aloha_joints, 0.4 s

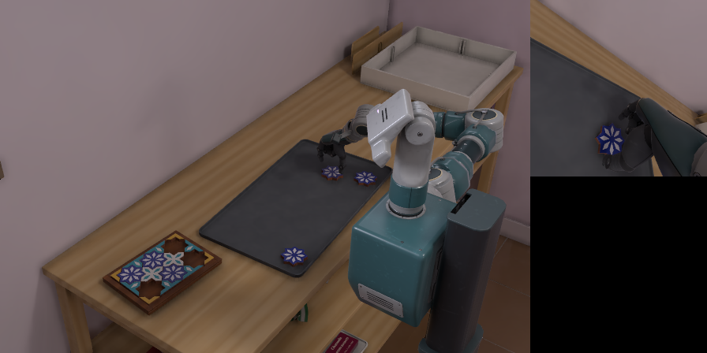R joints 72 91 -82 105 66 -48 36, 495 -460 889, 2 0 -100, 98 -21 2, 46, tips 15 5 125, 15 88 126, 6 43 74, -10 40 66, -22 39 60. Torso joints 638. Base. Camera -396 1088 2091, 48 -66 -58, -81 -59 0
[1.264, 1.589, -1.429, 1.831, 1.156, -0.834, 0.624, 0.48, 0.015, 0.005, 0.125, 0.015, 0.088, 0.126, 0.006, 0.043, 0.074, -0.010, 0.040, 0.066, -0.022, 0.039, 0.060, 0.638, 0.000, 0.000, 0.000]

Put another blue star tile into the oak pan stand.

[1.247, 1.596, -1.441, 1.818, 1.140, -0.797, 0.630, 0.47, 0.015, 0.005, 0.125, 0.015, 0.088, 0.126, 0.006, 0.043, 0.073, -0.010, 0.040, 0.065, -0.021, 0.039, 0.060, 0.638, 0.000, 0.000, 0.000]
